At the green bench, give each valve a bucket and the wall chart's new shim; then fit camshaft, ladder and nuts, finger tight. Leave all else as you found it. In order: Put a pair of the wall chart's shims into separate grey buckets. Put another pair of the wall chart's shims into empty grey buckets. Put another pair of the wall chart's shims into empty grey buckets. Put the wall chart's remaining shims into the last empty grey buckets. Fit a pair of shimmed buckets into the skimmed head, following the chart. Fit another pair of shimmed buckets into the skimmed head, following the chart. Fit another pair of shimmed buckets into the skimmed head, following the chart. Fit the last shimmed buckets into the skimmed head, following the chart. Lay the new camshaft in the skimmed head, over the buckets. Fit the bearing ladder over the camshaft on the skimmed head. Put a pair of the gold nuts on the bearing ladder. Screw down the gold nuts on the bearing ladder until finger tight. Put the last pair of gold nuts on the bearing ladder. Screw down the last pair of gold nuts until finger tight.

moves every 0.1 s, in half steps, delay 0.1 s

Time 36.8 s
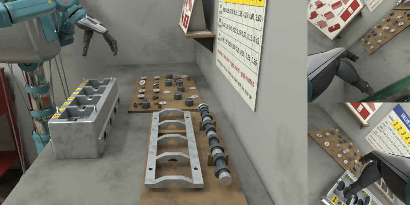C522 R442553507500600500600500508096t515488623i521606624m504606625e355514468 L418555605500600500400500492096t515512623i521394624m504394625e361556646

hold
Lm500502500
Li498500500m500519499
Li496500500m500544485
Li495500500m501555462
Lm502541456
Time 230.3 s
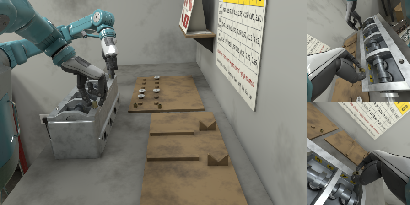C522 R451572425500600500600500499009t516529625i516564625m507544566e427503357 L453572497500600501452499588010t516470624i516435625m507456564e388542554

R499500498500392500500 L499500498497392500500m500502505
R500502497498396501500m499500502 L499500498497394500500m500501504
R502500499500400503500e500554439 L502500499499400498500i500501500
R503500500501404502500m500500502 L503498500499406498500
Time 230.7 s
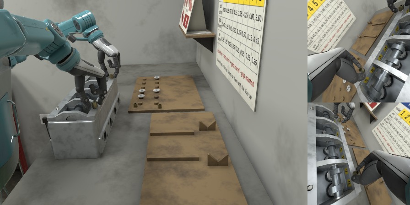C522 R451572424500600499571501570010t515529625i515565625m506544569e428514336 L453572496499600501404499528010t515471624i516434625m507458571e381540556

R503500500502406499500m500500502e524582479 L501498502499406498500m499499502e547470472
R503500500500404500500m500500502e541608502 L500500500500402500500
R502502499500398500500m500500502 L502500499500398500500
R502502499500392500500m500500502 L502500499500394500500m500499501e571448433
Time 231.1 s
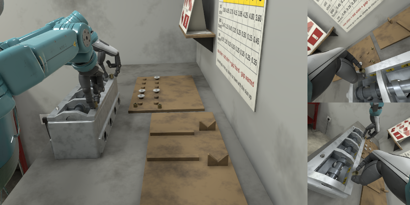C522 R451572424499600500509500600010t515529625i515565625m506543571e432531331 L453572496500600500409500459010t515471624i516435625m506457573e391534551

R498502501500390500500m500500502 L500502500498392501500m500499501e559424422
R498500501500388500500m500500502 L500500500500390500500e546410413
R500500500502388499500t500505500i501496500 L500500500501390502500t500497500i500504500e534408405
R500500500500388497500t500506500i501495500 L500500500501390502500e524416402
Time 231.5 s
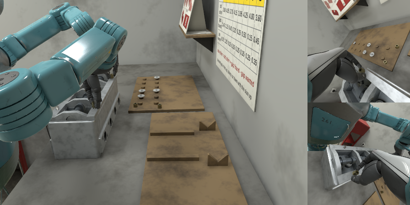C522 R451572424499600500434499575010t515529625i515565625m506543574e440540344 L453572496499600500465500406010t515471624i516435625m506456574e403520535

R498500501499400498500 L500498500502400499500t500497500i500505500e519440415
R500500503499426498500t500505500i500495500 L501498502502428499500t499497500i500505500
R501500502499472498500t500503499i500498499e500490524 L500502500500474500500
R500500500497540497500t500509497i501493497m500500498e496486461 L500504500498540501500t500499501i500501500e483494517
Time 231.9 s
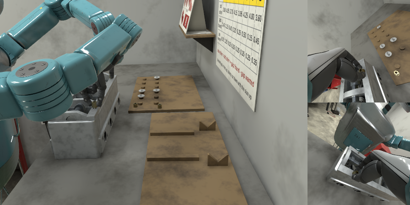C522 R451572425499600501402499522003t516534625i516560626m506543574e443541363 L453572497500600500526500403004t515467624i516440626m506456574e408507519

R500500497497590497500t501514495i502487495m500500497 L499500498499588498500t501496499i501505498
R499500498499608498500t501515495i502486495m500500497 L499498498499608498500t501490497i502511496m500500497
R500500500500612500500i502486495m500500497 L499500498500610500500t501485495i503516494
R500498500502614499500t503514495m500500497 L499498498500610500500m500500497
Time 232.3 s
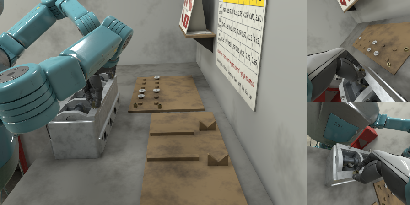C522 R451572424500600499433501575001t514535624i516559625m506544571e441539350 L453572497500600500465500406003t516466624i516441625m506456573e402507527

R500498500502610499500m500500497e462468419 L499498498500608500500t500486495i502516494m500500497
R500498500503606500500m500500497 L500498500500604500500m500500497
R500498500503602500500 L500498500500600500500m500500497
R500498500503598500500m500500497e473442481 L498498501500598500500e438552559
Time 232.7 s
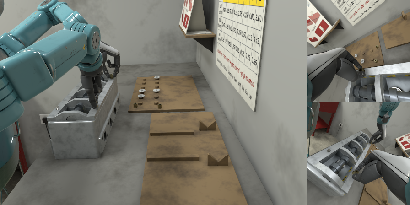C522 R451572424500600499507501600001t515535624i516559625m507544568e434534333 L453572496500600500409500458002t515466624i516441625m506456569e389514544

R500498500500596500500 L498498501500596500500t502486495m500500497
R498498501500598500500t502515495m500500497 L498498501498594501500
R498498501501598502500 L498498501498594501500
R500498500502598499500 L498498501498596501500t501487496m500500497
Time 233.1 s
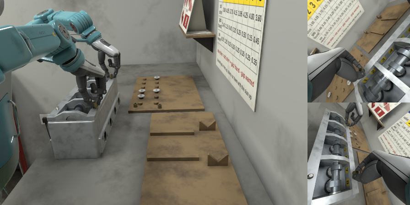C522 R451572424500600499571501571001t515535624i516559625m507544565e430522333 L453572496500600501404500528002t516465624i516441625m506456566e378525554

R501498502502598499500m500501498e506446577 L500498500498596501500e515538503
R501498502500600500500 L501498502498596501500
R501498502500604500500 L500498503498602501500
R501498502500608500500e492454610 L501498502498608501500
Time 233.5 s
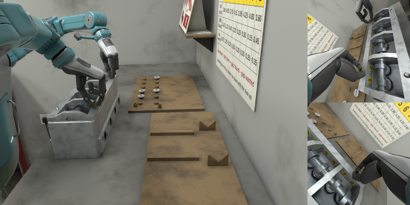C522 R451572424500600500600500506002t514535624i516559625m507545562e431511347 L453572496501600501445499584002t516465624i516441625m506456564e381533555

R501498502500612500500 L500498500500610503500
R501498502500614500500e493484602 L500498500500612503500
R501498502498612501500 L501498502500612503500
R501498502498602501500t503510497i501492498e484492580 L500498500500602503500t500492497i502511496
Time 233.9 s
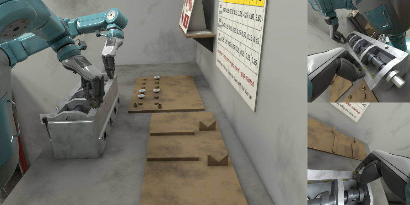C522 R451572424500600501573500432002t514535624i516558625m507545562e430505369 L453572496501600500523500597002t516465624i516441625m506456563e396535548

R501498502498578501500t501503499i500498499 L500498500500576503500t500498499i500503499
R498498501500548500500t501500500i500501500e485490534 L500498500501548502500t500501500i500499500
R500498500501522502500t501499500i500501500 L500498500501522502500t500501500i500499500
Rt501498500i500502500 Lt500502500i500499500
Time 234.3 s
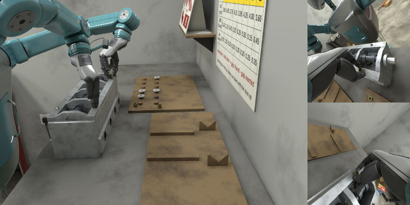C522 R451572424501600500533499406004t513533624i516560625m507545562e427504382 L453572496500600500566500575004t516466624i515439626m506456563e408535538

Rt501498500i500502500 Lt500503500i500499500
Rt501498500i500503500 Lt500503500i500497499
Ri500501500 Lt500502500
Rt500498500m500500502 Lm500500502
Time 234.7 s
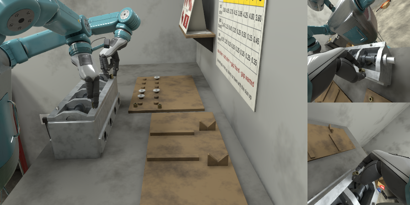C522 R451572424500600500532500405008t514531624i516563625m507545562e427503382 L453572496500600500566500575008t516469624i516437625m506456563e408535537

R498502501t500498500i499501500m500498507 Lt500501500m500501505
Rt501499500m500499508 Lm500501504
R498500501i500502501m500500504 Lm500500507
Rm500500502
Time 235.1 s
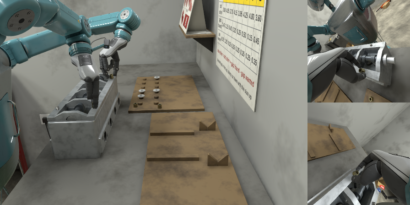C522 R451572424500600500532500405010t515529624i515564625m507543569e427503382 L453572496500600500566500575010t516470624i515435625m506457568e408535537

Rm499500502 Lm500500505
Lm500500502
R500500500500468500500m500500502 L500500500500468500500m500500502
R500500500500422500500m500500502 L500500500502422499500e444498551
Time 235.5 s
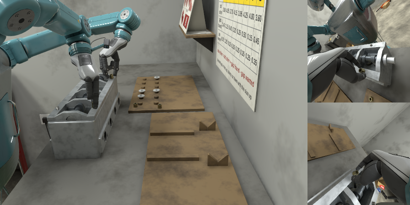C522 R451572425500600500534500406010t515529624i516565626m506543571e427503382 L453572496500600500564500576010t516470624i515435625m506457573e408535537

R500500500500394500500m500500502 L498498501500394500500
R499498498500388500500m500500502e498488415 L497498500500386500500e415498563
R500500500500388500500 L502500499499386498500
R500500500500388500500 L500500500499386498500e413494543
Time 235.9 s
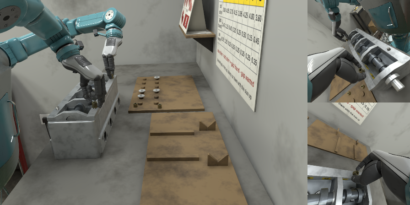C522 R451572424500600500590500456010t515529624i516565626m506543573e426501369 L453572497500600501494499600010t516470624i515435625m506457574e394535549

R500500500500392500500 L500500500497390500500
R499500498501398502500e502538395 L499498498499398498500
R500500500501400502500 L499500498499402498500
R500500500500402500500 L499500498499402498500
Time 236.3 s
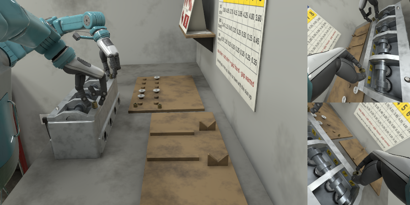C522 R451572425499600500595501532010t515529624i516565626m506543574e427506347 L453572497500600501425499566010t516470624i515435625m506457574e380533556

R502502499500404500500 L502500499497402500500
R502500499500406500500e502552451 L503498500497404500500e523462480
R502500499500408500500e512560468 L503498500500406500500
R501500502500406500500e531596487 L500500500500404500500
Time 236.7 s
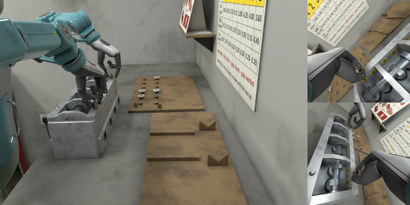C522 R451572425500600500551500586010t515529624i516565626m506543574e428518332 L453572496500600500400500502010t516470624i515435625m506457574e380528554

R502502499500400500500e542610509 L502500499500400500500
R503502497500394500500 L503500500500396500500
R500500500500390500500 L500498500500390500500
R498502501500386500500 L498502501500386500500e571468420
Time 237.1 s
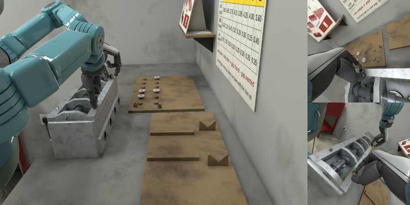C522 R451572424500600500480500598010t515529624i516565626m506543574e435537334 L453572496500600500425500434010t516470624i515435625m506457574e392517543

R501502502500386500500 L503502500500386500500e556456412
R500500500500386497500t500505500i500493500 L502500499500386500500t500497501i500503501e545458411
R497500500500386497500 L499498498500388500500i500508501e537466415
R498500501499400498500t500505500i500493500e510488597 L500500500500402500500t499496500i500504500e527482434
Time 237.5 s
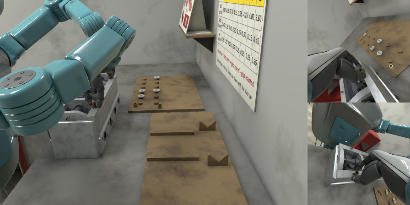C522 R451572424500600501414499551006t515531625i516562626m506543574e442542352 L453572496500600500500500400008t516469624i515436626m506457574e405509526

R501500502497428500500t500502500i501496499 L500502500500430500500t499495500i500506500e517488456
R500500500497478497500t501508498i502491497m500500499 L499502498500480500500t500494498i501507498m500500499e502486477
R500502500497546497500t501513495i503486494m500500497e496496456 L500500500500548500500t501489497i502512496m500500497
R502502499499596498500i502486495 L500500500500596500500t502486495i503514494
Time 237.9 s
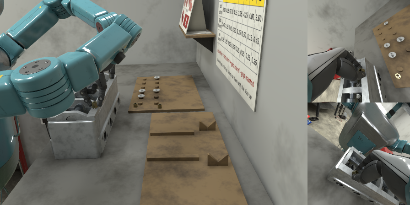C522 R451572425500600500402500519003t515533625i516558626m506543573e444541366 L453572496500600500533500406003t515466625i516441626m506457574e408505515

R502500499499614498500t502514495i502486495m500500497e482498391 L500500500500612500500m500500497
R502498499500616500500i502485494m500500497 L499500498500614500500t501485495i502514495m500500497
R500498497500614500500m500500497e466478400 L499498498499614498500m500500497e448536593
R499498498502614499500m500500497 L500498500499610498500m500500497
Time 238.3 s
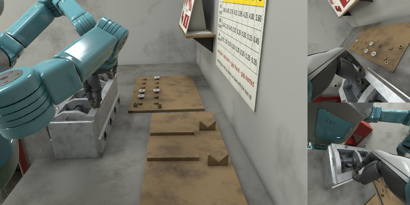C522 R451572425500600499445501584002t514534624i517558625m506543569e441540346 L453572496499600500454500411002t516465624i516441625m506456570e399505527

R499498498502610499500 L500498500500606500500i503515494m500500497
R499498498503604500500t503514495m500500497e465452454 L499498498500602500500
R499498498503600500500 L500498500500598500500m500500497
R497498500502598499500m500500497 L498498501500596500500
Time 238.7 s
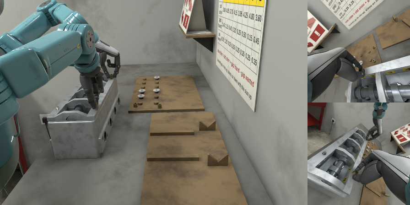C522 R451573425500600499520501598002t515534624i517558625m507543566e433532332 L453572496500600500405500469002t515465624i517441625m507456566e387516546

R497498500502596499500 L500498500500594500500
R496498501502596499500e495440536 L498498501500594500500t503486495m500499498e470542526
R496498501502596499500t504514496m500501499 L498498501500596500500
R497498503502596499500 L500498500499596498500
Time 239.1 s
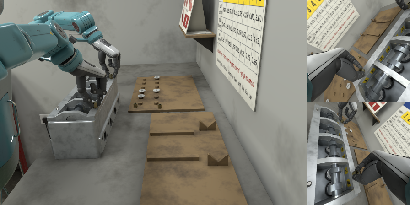C522 R451573424500600500579501561001t514534624i517558625m507544564e430521334 L453572496499600501407499538002t515465624i517441625m507456564e378527555

R497498503500596500500e505448585 L500498500499596498500e527540501
R497498503500602500500 L498498501500602500500
R497498503500610497500e493450612 L498498501500610500500
R497498503500614497500e488458614 L500498500500614500500
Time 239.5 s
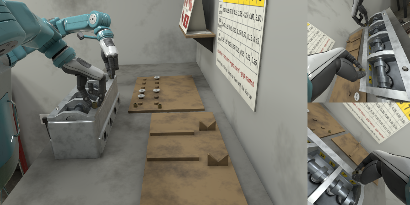C522 R451573424499600500600501493002t515534624i517558625m507544563e431510351 L453572496499600500456500590002t516465624i517441625m507455563e382534555

R498498504499616498500 L498498501500616500500
R500498503499614498500 L500498500502614499500
R500498503499608498500t503511497i501488496e484490585 L500498500500608500500t501490497i501511496
R500498503500584497500t501504499i500496499 L498498501500584500500t500497499i500504499
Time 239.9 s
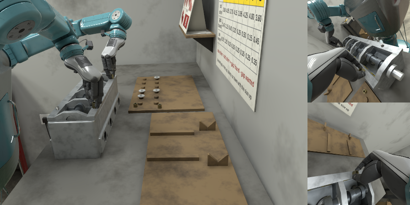C522 R451573424499600500562500422002t515534624i516558625m507544563e430506373 L453573496500600500537500593002t516465624i517441625m507455563e400535545

R500496503500556497500t500499500i500501500e483488541 L498498501500554500500t500501500i500499500
R500498503502528499500i501501500 L500498500502526499500t500501500
Rt500498500i500501500 Lt500501500i501498500
Rt500497500i500501499 Lt500502500i500498500
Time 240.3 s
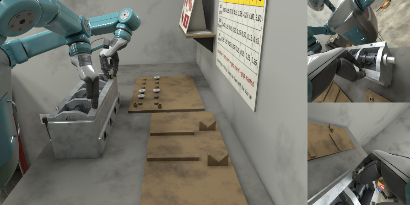C522 R451572425500600500532500405005t515533624i516562626m507544563e427504382 L453572496500600499567500575005t516467624i516439626m507455563e408536537

Rt500497500i500502499 Lt500503500i500497500
hold
Lt499502500i499499500m500501504
Rm500499504 L500500503i499499500m500500506
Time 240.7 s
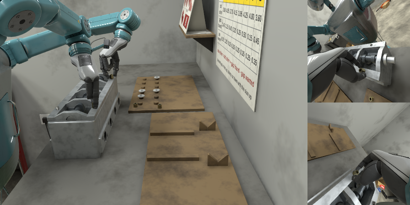C522 R451572425500600500532500405009t514530624i516564625m507544563e427504382 L453572496500600500567500575010t516470624i516436626m507455563e408535537

Rt500499500i499501500m500499507 Lm500501504
Rm500499507 Lm500500507
Rm500500506
Rt501499500m500500505
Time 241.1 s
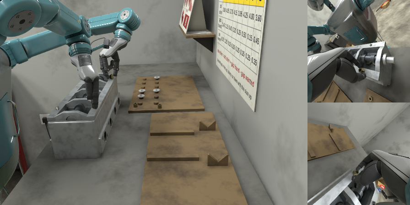C522 R451572425500600500532500405009t514530624i515565625m507543570e427504382 L453572497500600500566500575010t515470624i516435626m507457571e408535537

Rm500500502 Lt500501500m499500502
Rm499501502 L499500498
Lm500500501
L499500498
hold
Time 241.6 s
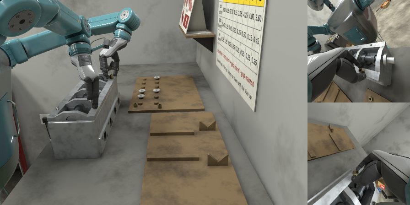C522 R451572425500600500532500405010t515529624i515565625m506544574e427504382 L453572496500600500566500575011t515471624i516435626m506456574e408535538

R500500500500476500500 L500500500500476500500
R502500499500432500500 L500500500500432500500e451498545
R500498500500398500500e495480436 L500500500500398500500
R497498500500388500500 L497498500500388500500
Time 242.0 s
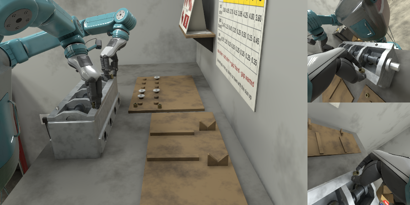C522 R451572425500600500560500420010t515529624i515565625m506544574e427503378 L453572496500600500539500592011t515471624i516435626m507456574e404535542

R498500501500388500500 L499498498500386500500
R502502499500388500500e505514395 L500500500499386498500
R502500499500390500500 L500500500499390498500
R499498498500396500500 L499498498499396498500e442486521
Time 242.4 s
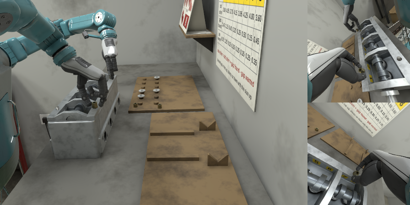C522 R451572425500600500600500491011t515529624i515565625m506544574e427502359 L453573497500600501458499591011t515471624i516435626m507456574e387535553

R500500500500400500500e500544402 L500498497497400500500
R500502500500402500500 L502500499497400500500
R500500500500402500500 L500500500499400498500
R502500499501404502500 L500500500500404500500
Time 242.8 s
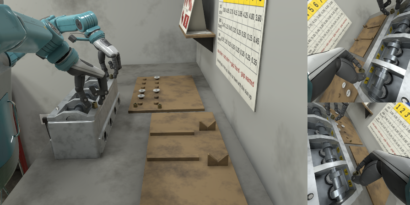C522 R451572425500600500579500561011t515529624i515565625m506544574e428512339 L452572496500600500408499539011t515471624i516435626m507456574e378532556

R503500497501408502500 L503498500500406500500
R503500500500408500500e527584485 L503500500499406498500e548452461
R501500502499402498500e541604507 L500500500499402498500
R502502499500396500500 L501500502500396500500
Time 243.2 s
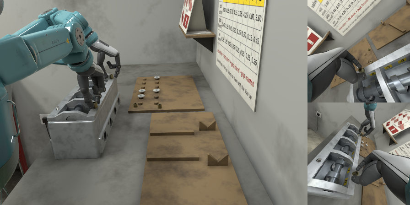C522 R451572425500600500523500597011t515529624i515565625m506544574e431526331 L453572496500600500404500471011t515471624i516435626m507456574e385524551

R502502499500390500500 L503500500500390500500
R498500501500388500500 L502500499500388500500e571456414
R498500501500386500500 L499502498498388501500e554442406
R498500501502386499500t500503500i500497500 L500500500500386500500t500497500i500505500e543450410
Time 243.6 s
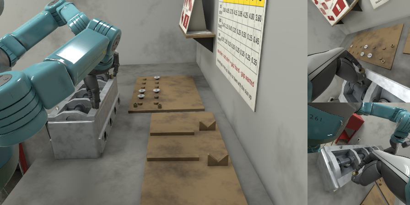C522 R451572424499600500446500584011t515529624i515565625m506544574e439540341 L453572496500600500455500411011t515471624i516435626m507456574e400515536

R500502500500386497500t500504500i500496500 L500498500500386500500t500496500i500506500e539466416
R500502500499394498500i500496500 L500500500500396500500t500496500i500506500e530482434
R498502501499422498500t500503500i501496500e506488574 L500500500500424500500t500496500i500501499
R500502500497466497500t500499500i501496500 L499502498t500501500i501503499e507492475
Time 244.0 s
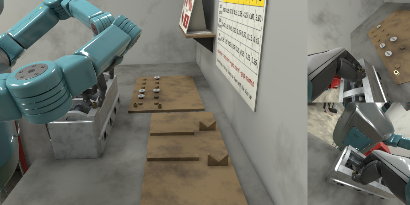C522 R451572425499600501402498521006t515532624i516561625m506544574e444541362 L453572496500600500531500405005t515468624i515440626m507456574e408507519

R500500500497534497500t500502499i500497499 L499502498500534500500t500495499i501508498m500500499e483478499
R502500499499588498500t500507498i500494498m500500497 L499500498500588500500t501489497i502514496m500500497
R502500499499612498500t501509498i501492497e486498398 L499500498500612500500t501485495i503517494
R502500499500616500500t502510498i502491497m501500497 L502500499500616500500m500500497
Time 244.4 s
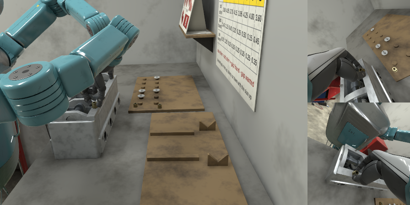C522 R451573425500600500414500551004t514533624i516559625m506544573e443541358 L453573496500600500499500400003t516466624i516442626m507456572e405504519

R499500498500616500500t502510497i502489496m501500497e468482398 L500500497500616500500t501486495i503517494m500500497e449534591
R499500498500614500500t502512496i502488495m500500497 L500498497499612498500m500500497
R500500500502610499500t503513496i502487495m500500497 L499498498499608498500m500500497
R499498498503606500500m500500497e464454449 L499498498500604500500m500500497
